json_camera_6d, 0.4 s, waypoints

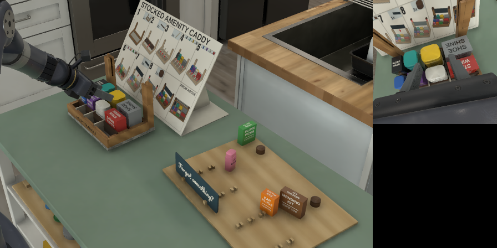R -245 -93 1552, 61 26 75, 60 46 -65, 56. Base. Camera 963, 0 -81 -59
{"arm": {"position": [-0.245, -0.093, 1.552], "rotation": [0.517, -0.847, -0.120, 0.605, 0.461, -0.649], "gripper": 0.056}, "base": [0.000, 0.000, 0.000]}

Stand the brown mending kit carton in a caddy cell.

{"arm": {"position": [-0.188, -0.087, 1.476], "rotation": [0.659, -0.732, -0.174, 0.397, 0.535, -0.746], "gripper": 0.056}, "base": [0.000, 0.000, 0.000]}
